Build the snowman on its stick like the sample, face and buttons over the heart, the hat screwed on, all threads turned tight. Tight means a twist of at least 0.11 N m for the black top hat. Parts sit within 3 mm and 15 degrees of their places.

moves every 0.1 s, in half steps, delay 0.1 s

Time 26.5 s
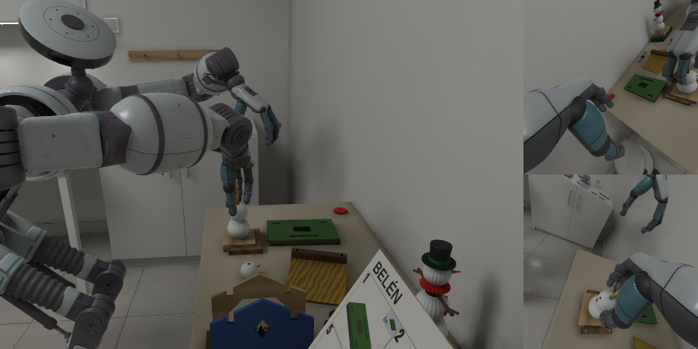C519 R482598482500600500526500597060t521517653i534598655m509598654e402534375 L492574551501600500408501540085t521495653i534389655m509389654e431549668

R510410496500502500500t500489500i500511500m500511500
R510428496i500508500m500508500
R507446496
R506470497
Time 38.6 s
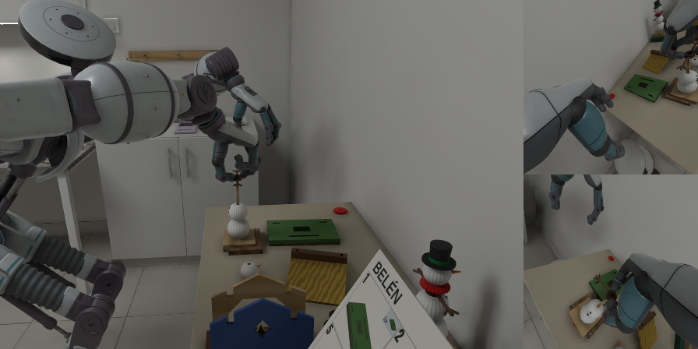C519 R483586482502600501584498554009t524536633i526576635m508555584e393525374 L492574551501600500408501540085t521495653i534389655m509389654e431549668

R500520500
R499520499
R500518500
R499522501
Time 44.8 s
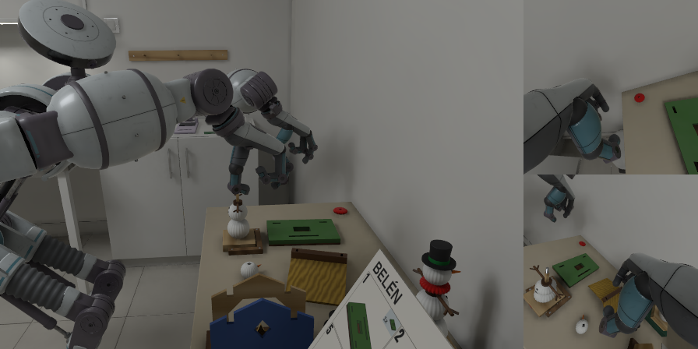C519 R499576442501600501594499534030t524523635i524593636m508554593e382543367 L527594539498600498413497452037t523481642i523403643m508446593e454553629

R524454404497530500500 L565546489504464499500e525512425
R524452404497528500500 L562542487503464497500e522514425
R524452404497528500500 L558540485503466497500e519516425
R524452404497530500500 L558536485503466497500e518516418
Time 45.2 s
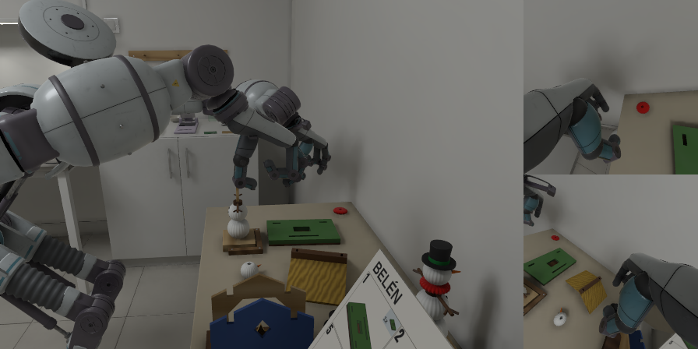C519 R503568425501600500599499517030t524523635i524593636m508554593e380545367 L538602538498600499425498434037t523481642i523403643m508446593e457555618

R524452401497530500500 L557532484503466497500e515514412
R524452401497528500500 L555530482501466496500e514512408
R522454403499528501500 L553526479504466496500
R522454406497528500500 L550526479504466496500
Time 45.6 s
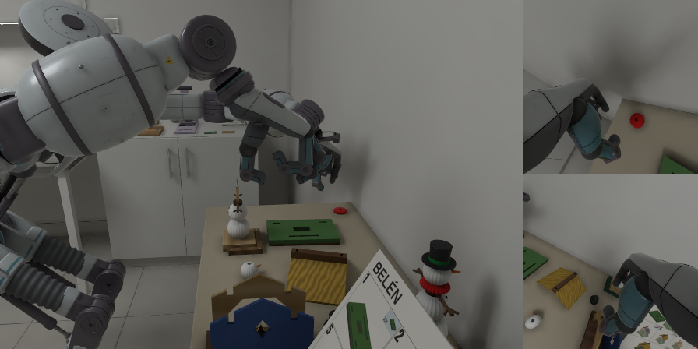C519 R507557403500600500600500495030t524523635i524593636m508554593e381542367 L551609534500600500446500416037t523481642i523403643m508446593e461559595

R519460422497524500500 L541520482503472497500
R513472442497518500500e507482504 L530516488503480497500
R507484470 L517506495
R503494492499504499500
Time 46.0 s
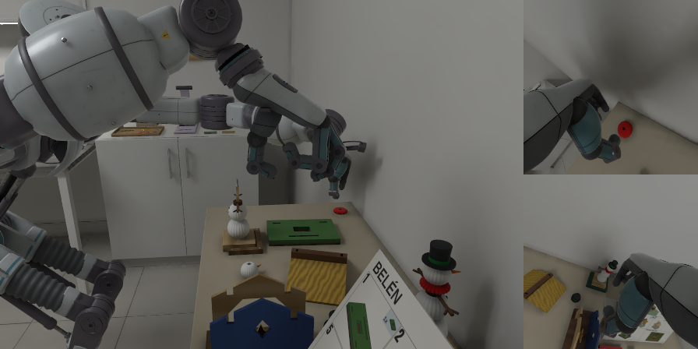C519 R510550388499600500598501480030t524523635i524593636m508554593e382538368 L559613531500600502462502408037t523481642i523403643m508446593e461560579

L501498501500500497500
hold
hold
L500518500t501497494i501503494
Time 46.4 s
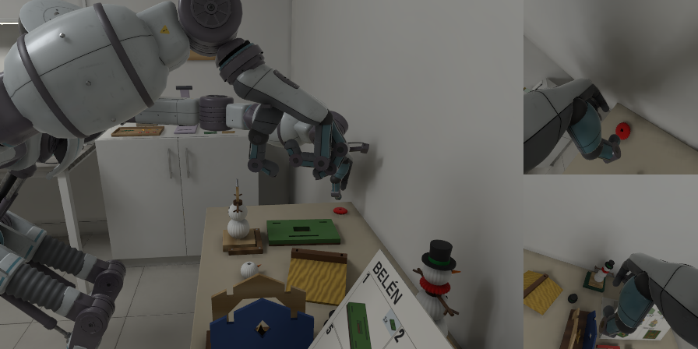C519 R511550388500600499598500479030t524523635i524593636m508554593e382538368 L559613531501600503462503408037t523481642i523403643m508446593e461560579

L500534500t500496497i500502500
L500548500t501492499i501508499m500500497
L500550500t501499497i501502496m501500500
L500552500t501498499i501503498m500500499
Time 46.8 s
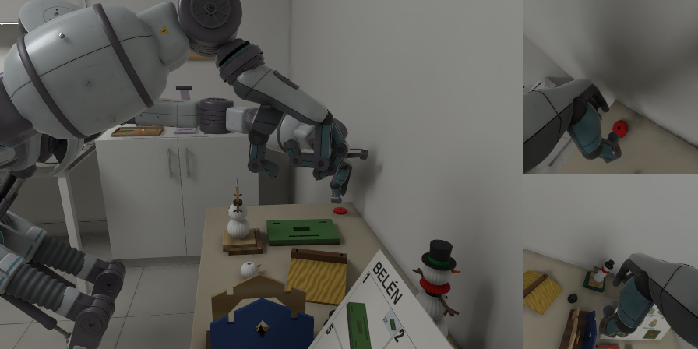C519 R511550388500600499598500479030t524523635i524593636m508554593e382538368 L559620531501600503462503408028t523475639i524408641m508446592e460565579

L500548500t501493498i501506498m500500497e497520497
L500538500t500501497i500499497m500500501e497512497
L500526500t500499500i500501499m500500501
L500516500t500502498i500497498m500500502
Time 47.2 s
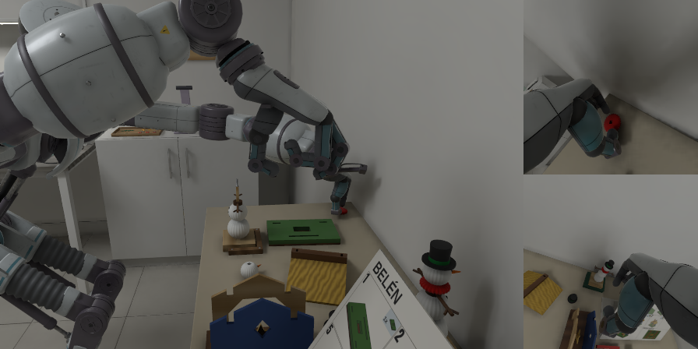C519 R511550388500600499598500479030t524523635i524593636m508554593e382537368 L559629531501600503462503408024t524473635i525411636m508446592e460568578

L500512500t500503499i500497499m500500501
Lt500504499
Lt500504500
Lt500504500i499498500
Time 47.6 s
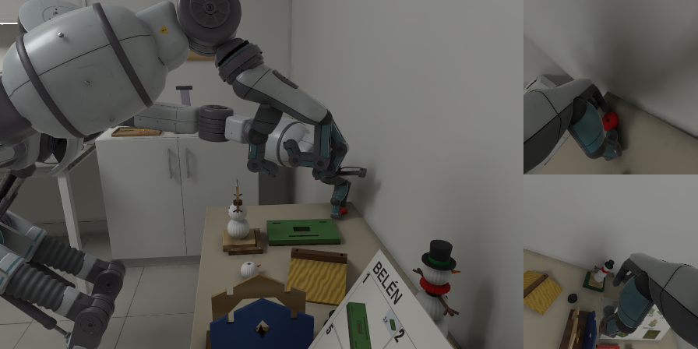C519 R510550388500600499598500479030t524523635i524593636m508554593e382537368 L559630531502600502462503408027t524474633i525408635m508446593e460569578

Lt500504501i499497501
hold
R501500499 Lt500497501i500503501
Lt500495500i500505500
L500504500
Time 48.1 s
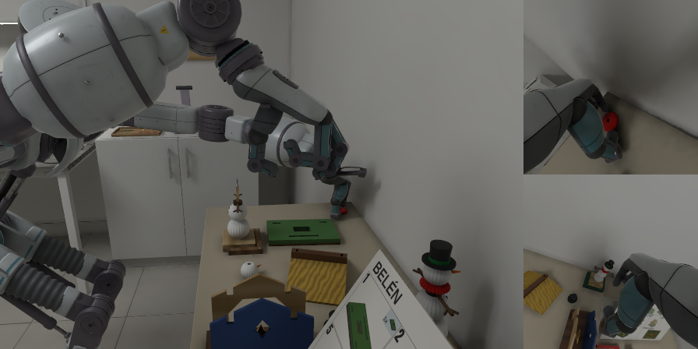C519 R510550388500600499598500479030t524523635i524593636m508554593e382537368 L559630531502600502462503408026t524474633i525410635m508446593e460569578

Lt500496500i500505500
L500502500t500497500i500505500
Lt500499500i500501500
Lt500501500m500500499
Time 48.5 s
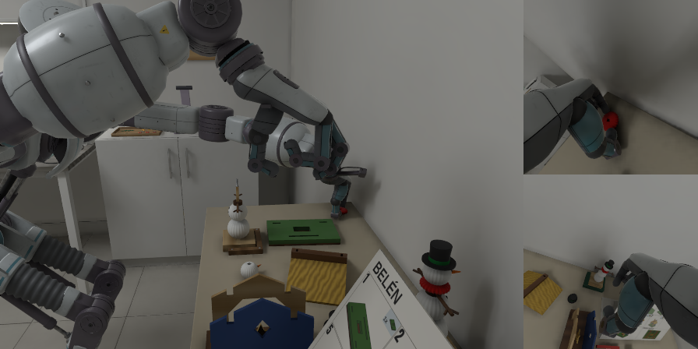C519 R511550388500600499598500479030t524523635i524593636m508554593e382537368 L559630531502600502462503408022t524472633i525413635m508446593e460569578

Lm500500497
Lt500499500i500502500
Lm500500497
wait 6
L500492500
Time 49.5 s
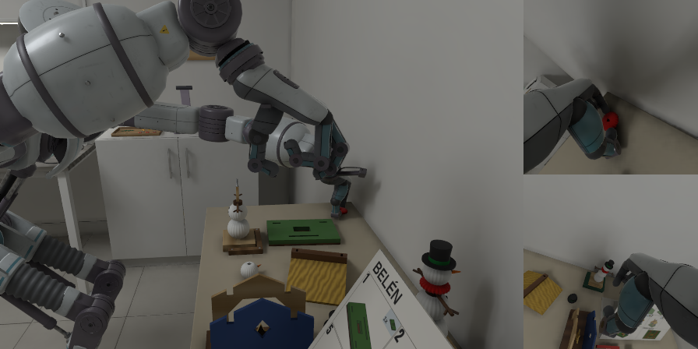C519 R511550388500600499598500479030t524523635i524593636m508554593e382537368 L559630531502600502462503408021t524471633i525414635m509446589e460569578

L496482501
L472460494500498503500
L441444485501498504500e505464540
L420432475501504504500e505448554
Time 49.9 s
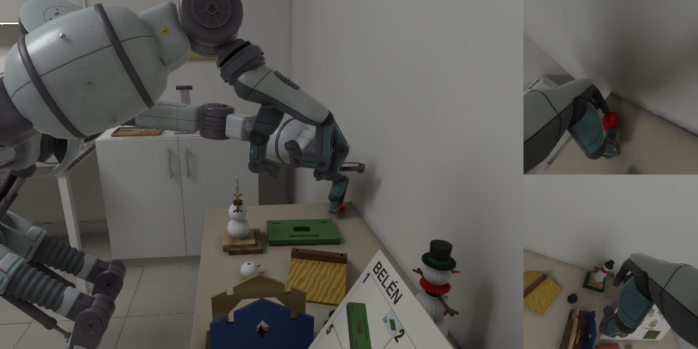C519 R511550388500600499598500479030t524523635i524593636m508554593e382537368 L554623529500600503463503407021t524471633i525414635m509446589e460565583

L413430471501514501500e502434565
L411428466499522501500e499414562
L413426465497528500500e494386556
L413426465497528500500e487382549
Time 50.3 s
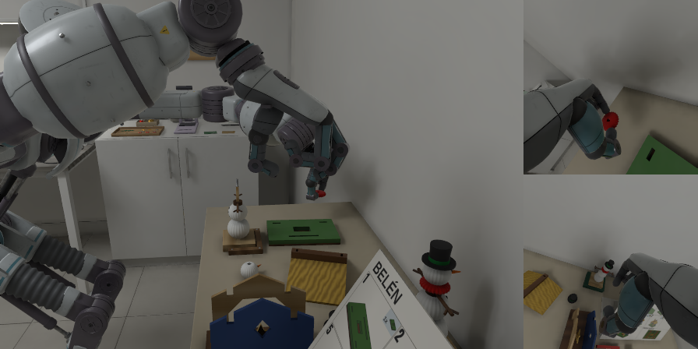C519 R511550388500600499598500479030t524523635i524593636m508554593e382537368 L536609523502600502451503413021t524471633i525414635m509446589e461548595

L411428464496530499500e484388538
L413430459494528500500e483412534
L416430457496528501500e484436527
L419432451494526503500e487454518
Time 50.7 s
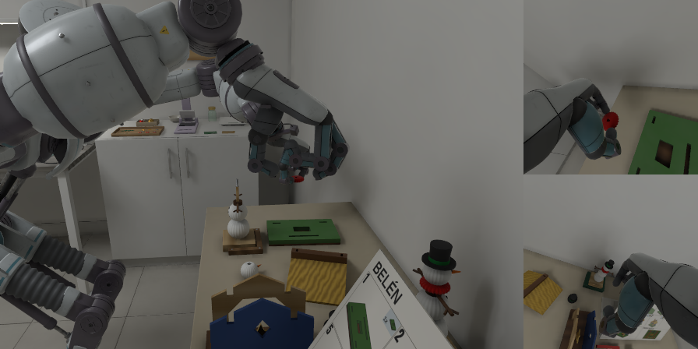C519 R511550388500600499598500479030t524523635i524593636m508554593e382538368 L519595516505600499434503425021t524471633i525414635m509446589e458530602

L421434445493524504500e484440504
L424442434493522504500e483432486
L426446424494518506500e488444467
L425460417497516506500e495466449
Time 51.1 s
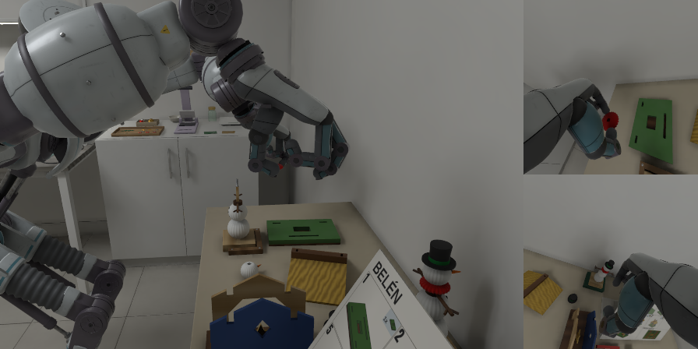C519 R511550388500600499598500479030t524523635i524593636m508554593e382537368 L503583503503600494424499435021t524471633i525414635m509446589e455518600

L425474417501512504500e498478438
L426486421507510501500e498482429
L432494430508508500500e497484428
L444500446510508499500e495486441
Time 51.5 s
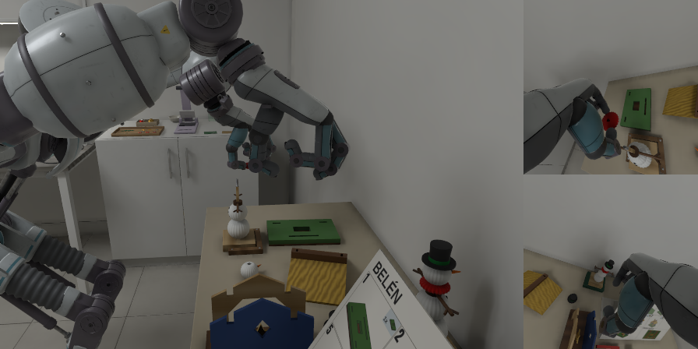C519 R511550388500600499598500479030t524523635i524593636m508554593e382537368 L488579488501600498419500441021t524471633i525414635m509446589e454514587

L459502461507506499500e495490455
L480500480
L494500494
L501500501
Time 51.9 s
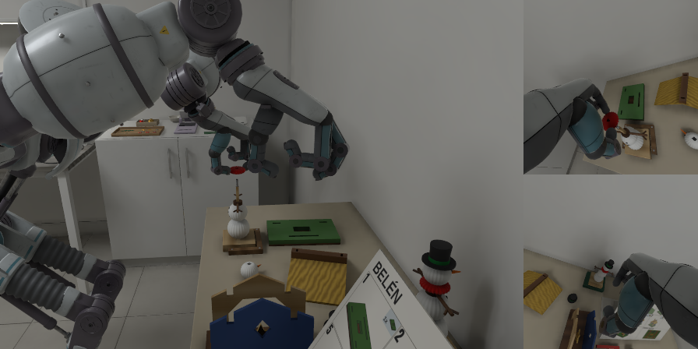C519 R511550388500600499598500479030t524523635i524593636m508554593e382538368 L482579483502600501418503443021t524471633i525414635m509446589e453513580

hold
hold
hold
L499506499
L497512500
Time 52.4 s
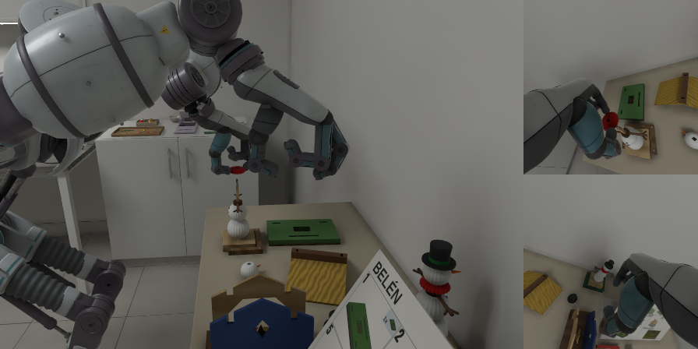C519 R511550388500600499598500479030t524523635i524593636m508554593e382538368 L482580483502600501418502443021t524471633i525414635m509446589e453513581

L497518500
L500518500
L500518500
L500516500
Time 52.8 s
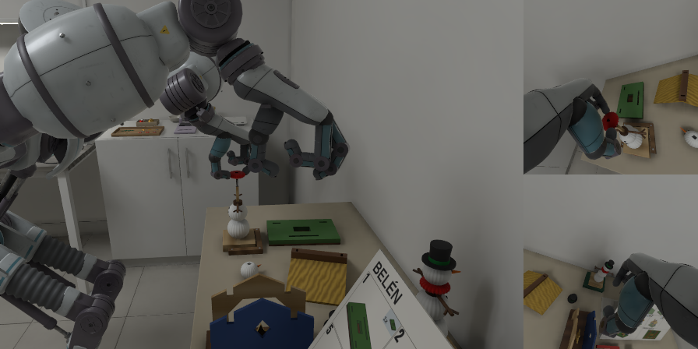C519 R511550388500600499598500479030t524523635i524593636m508554593e382538368 L482583483502600501418502443021t524471633i525414635m509446589e454515580

L499518499
L499520499
L500520500
L500518500
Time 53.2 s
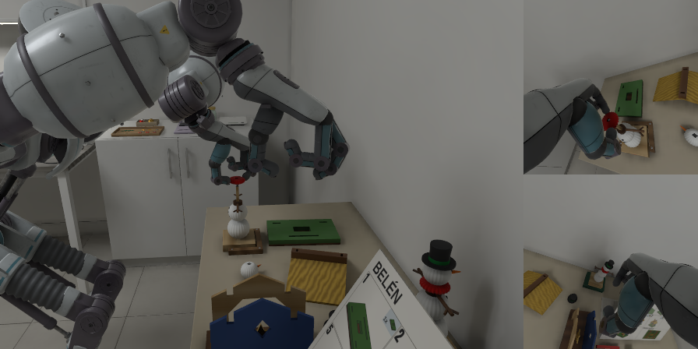C519 R511550388500600499598500479030t524523635i524593636m508554593e382538368 L482587483502600501418502443021t524471633i525414635m509446589e454517580

L500518500
L500522500e501504499
L500540500e503510494
L500554500t501499500m500500499e507524493
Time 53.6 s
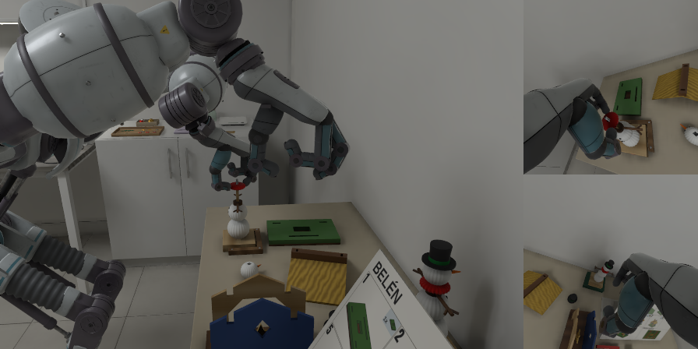C519 R511550388500600499598500479030t524523635i524593636m508554593e382537368 L482592483502600501418502443021t524471633i525414635m509446589e455519580

L500548500e511540494
L500528500e510536499
L500512500500500500500e506522497
hold
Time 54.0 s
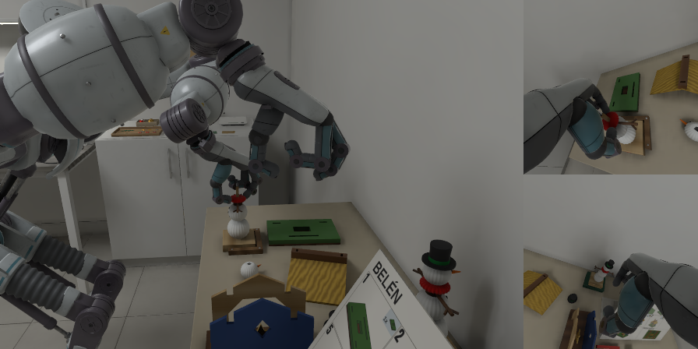C519 R511550388500600499598500479030t524523635i524593636m508554593e382538368 L482599483502600501418502443020t525470633i525414635m509446588e457525579

hold
hold
hold
Rt500499501i500502503m500500501
Rt500494509i501509511m499502514
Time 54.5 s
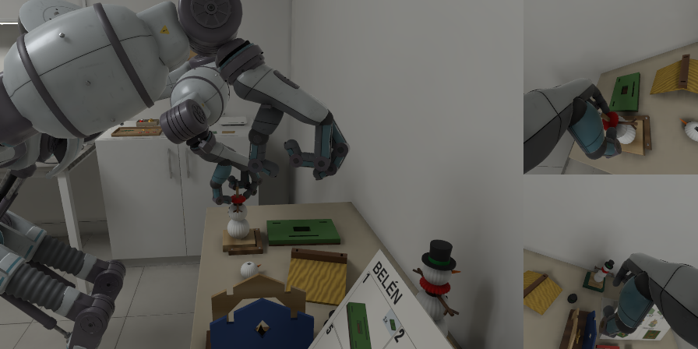C519 R511550388500600499598500479031t524523635i524594637m508554593e382537368 L482599483502600501418502443020t525470633i525414635m509446588e457525579

Rt500481517i504522517m498515539
Rt499472515i504530512m499551555
Rt501473507i507524505m501565544
Rt499483500i507511500m502551519
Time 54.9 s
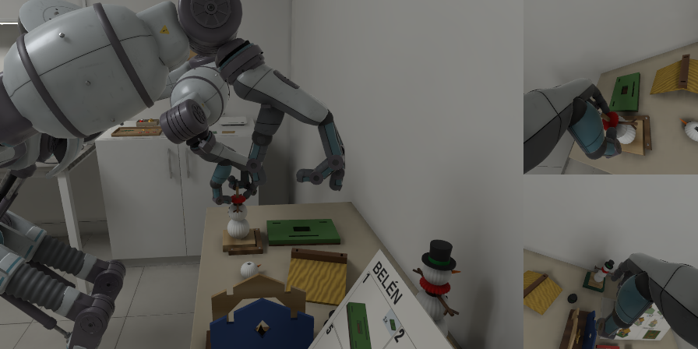C519 R511550388500600499598500479098t524494653i529626654m507599652e382537368 L482599483502600501418502443020t525470633i525414635m509446588e457525579

Rt498492499i505503500m502530502
Ri502501500m501514499
hold
hold
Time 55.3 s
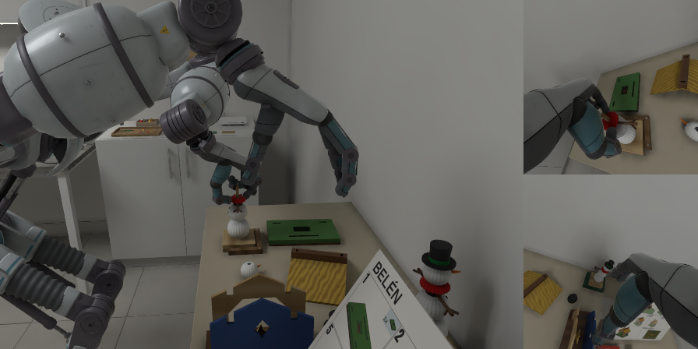C519 R511550388500600499598500479119t522486652i534630654m509629654e382537368 L482599483502600501418502443020t525470633i525414635m509446588e457525579

R496510510t499503501i500494501m500495500
R493522521500502500500t499506501i500490501m500491500 Li500501500
R487538535t500509501i500489500m500488500 L500500500t500501500i500499500
R484546546500504500500t500510500i500490500m500489500
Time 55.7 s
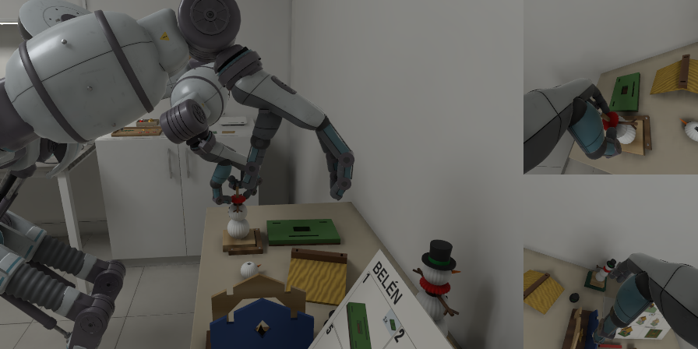C519 R510553391500600499598500478110t521491653i533621655m509623654e381539367 L482599483502600501418502443020t525470633i525414635m509446588e457525579

R482552551500504500500t500510500i500490500m500489500 Lt500502500i500498500
R482552551500504500500t500510500i500494500m500489500 L500496503t500502500i500498500
R481552549501504501500t500506500i500495500m500495500 L497482514500502500500t500505501i499495500
R480552551501504501500t500505500i500495500m500496500 L494464531500506500500t496508507i498492506m500500502
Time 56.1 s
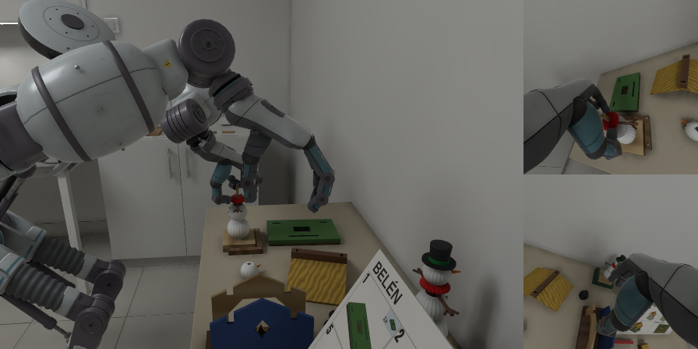C519 R506564402500600499597500475084t521505653i533610654m509608654e380547366 L482598484502600501417502444025t525474633i525411635m509446588e457525580

R480550551500504500500t500505500 L491440551500512500500t495510512i498493509m500500504e488454568
R481548552500504500500t500506500m500497500 L484422566499518501500t496506511i498495510e472418583
R481550552501504501500t500501500m500499500 L471414570497522500500t499503506i499498506m500500503e463410597
R480550551501504501500t500501500 L460416570496524499500t499500502i499496504e463432606
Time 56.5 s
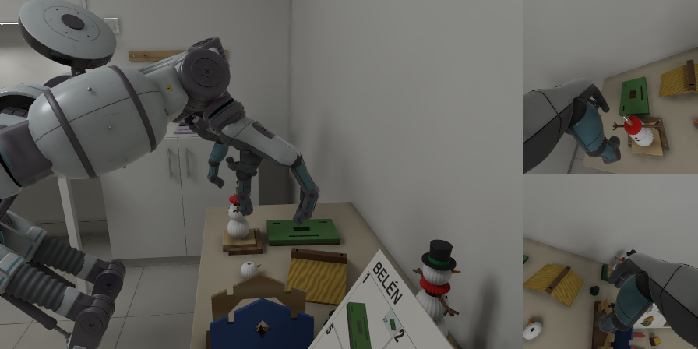C519 R502574412500600499596500472075t521510653i533606655m509606654e379551366 L479584496503600500412502453038t520483646i522402647m509446592e452511596

R481552549500504500500 L461422574497526500500e465458613
R481552549500504500500 L469428583499524501500t501500500e462470616
R482552551499504501500 L481432589503524503500t502502500e460482614
R482550551500504500500 L485434593504522504500e462498613
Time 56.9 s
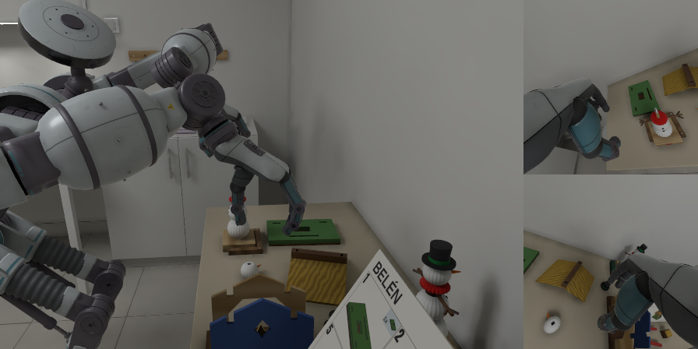C519 R498585422500600499595500469075t521510653i533606655m509606654e379552366 L472569512503600499405503470040t521483647i522399648m509446593e445504619

R481550549501504501500 L488440596504522504500
R481552549501504501500 L489444600504520504500
R481550549500504500500 L490450602504520501500
R481550549500504500500 L490454605503520503500e434510618
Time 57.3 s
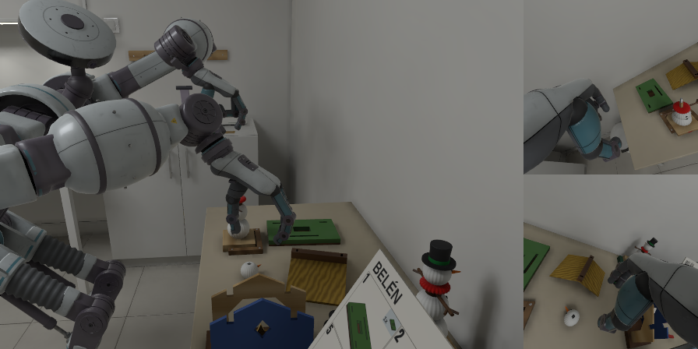C519 R495595432500600499594500467075t521510653i533606655m509606654e381548367 L470557532502600501401502484041t522484647i522399648m508446593e436506643

R481550549500504500500 L489462609500518503500e426518617
R481550549501504501500 L487466607499518501500e424528614
R484542541 L490476590499514501500e435530591
R490530530500502500500 L494484565499510501500e450522563
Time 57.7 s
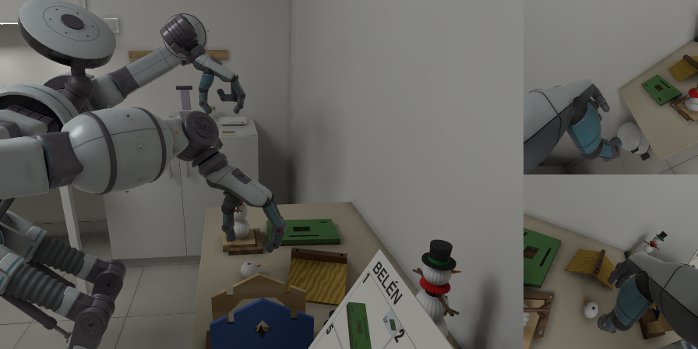C519 R491605442500600499593500464075t521510653i533606655m509606654e386541368 L468550553501600500400501497041t522484647i522399648m509446593e422510665

R494516514 L498492533
L500496508
hold
hold
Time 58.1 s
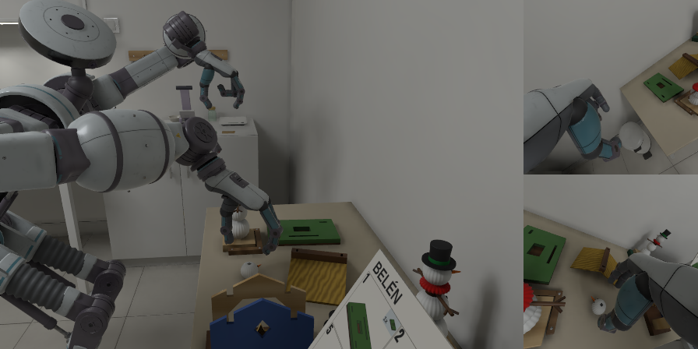C519 R490607444500600499593500464075t521510653i533606655m509606654e387539369 L468549557501600500400501499041t522484647i522399648m509446593e418512669

R500500500
R500510500t500504500i500496500m500497500
R499528499500502500500t500507500i500493500m500493500 L500500500500502500500
R499548499t500510500i500490500m500490500
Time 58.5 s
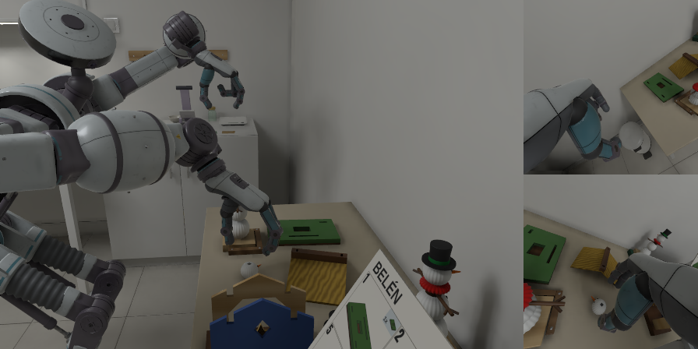C519 R490609444500600499593500463069t522513653i533602655m509603654e387539369 L468549557501600500400501499041t522484647i522399648m509446593e418512669

R500558497t500504500i500499500m500494500 L500500500500500500500
R500556497501500501500t500506500i500497500
R499550499t500499500m500499500
R499540501t500502500i500495500m500496500
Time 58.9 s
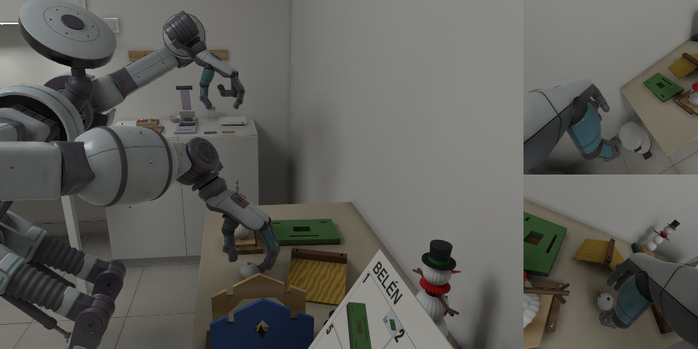C519 R490619444499600500593501463057t522520653i533598655m509597654e389540369 L468549557501600500400501499041t522484647i522399648m509446593e418512669

R499530501i500499500m500499500
R500518500t500512499i500495500m500495499
Rt500501500i500499500m500499500
Rt500499500
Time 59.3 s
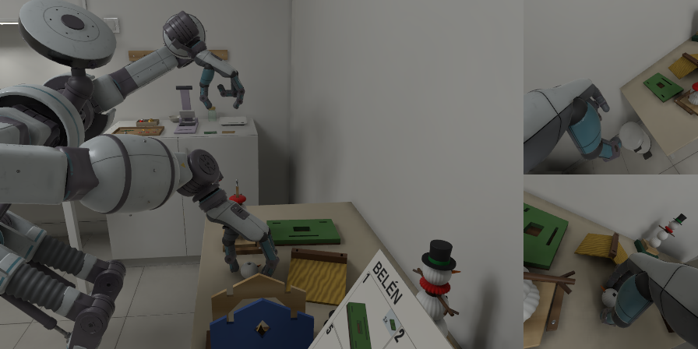C519 R490624444499600500593501463046t522526653i533593655m509592654e391539370 L468549557501600500400501499041t522484647i522399648m508446593e418512669

Rt500497501i501500500
Ri500499500
Rt500501500i500498500m500499500
Rt500505500i500495500m500495500
Rt500506500i500495500
Rt500505500i500495500m501495500
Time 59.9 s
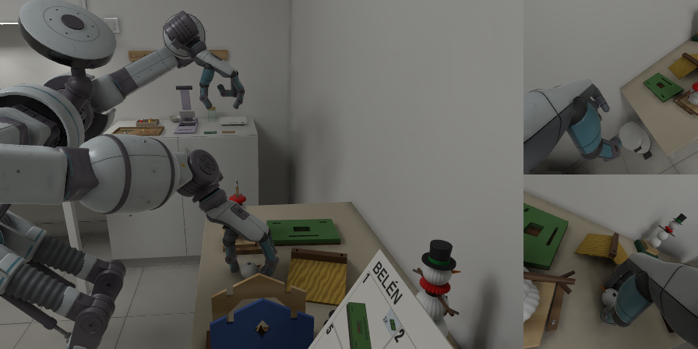C519 R490624444499600500593501463044t522525654i534590655m509590654e391540370 L468549557501600500400501499041t522484647i522399648m508446593e418512669

Rt500501500i500499500m501499500
Rt500504499i500498500m500498500
Rt500501500
Rt500501500i500499500m500499500
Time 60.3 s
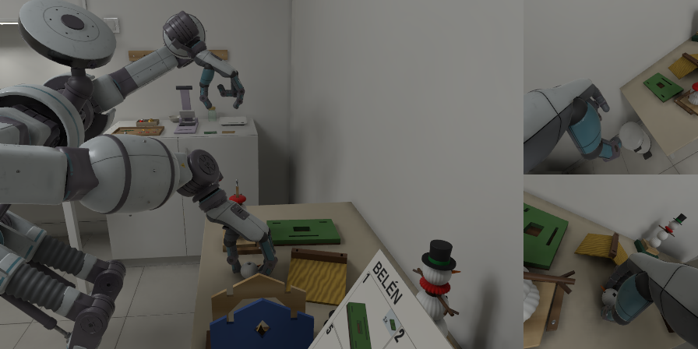C519 R490624444499600500593501463037t522530653i534587655m509587654e391540370 L468549557501600500400501499041t522484647i522399648m509446593e418512669

Rt500505499i500498499m500498499
Rt500509498i500496499m500496499
R500498500t500509498i499495499
R500480500m500496499
